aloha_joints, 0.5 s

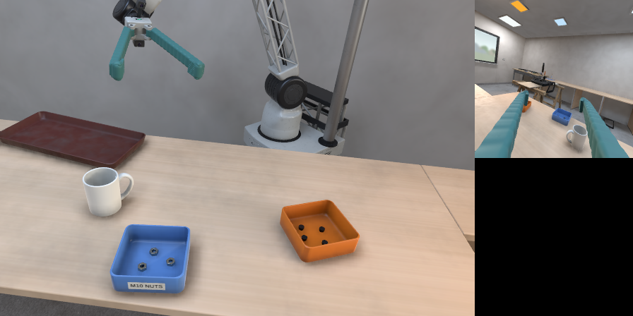R joints 19 18 121 83 86 38, 773 187 290, 27 95 -14, 96 -26 7, 183. Torso joints 175. Camera 1195 986 602, -56 -63 -54, -77 63 7
[0.325, 0.306, 2.104, 1.441, 1.501, 0.657, 0.96, 0.175]

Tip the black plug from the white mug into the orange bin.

[0.213, 0.167, 2.221, 1.590, 1.120, 0.793, 0.61, 0.175]
